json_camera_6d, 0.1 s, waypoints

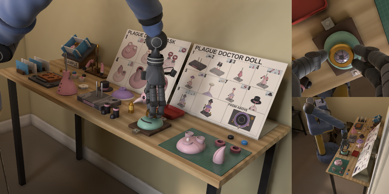R 25 47 1242, -5 93 36, 26 36 -90, 47, tips 0 -36 176, 15 34 179, -15 34 178. Base. Camera 559, 5 -93 -36
{"arm": {"position": [0.025, 0.047, 1.242], "rotation": [0.965, -0.051, 0.259, 0.259, 0.358, -0.897], "gripper": 0.047, "thumb": [0.000, -0.036, 0.176], "index": [0.015, 0.034, 0.179], "middle": [-0.015, 0.034, 0.178]}, "base": [0.000, 0.000, 0.000]}

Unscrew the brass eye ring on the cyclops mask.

{"arm": {"position": [0.026, 0.048, 1.241], "rotation": [0.999, 0.052, -0.001, -0.020, 0.357, -0.934], "gripper": 0.049, "thumb": [0.000, -0.037, 0.176], "index": [0.015, 0.035, 0.179], "middle": [-0.015, 0.036, 0.178]}, "base": [0.000, 0.000, 0.000]}
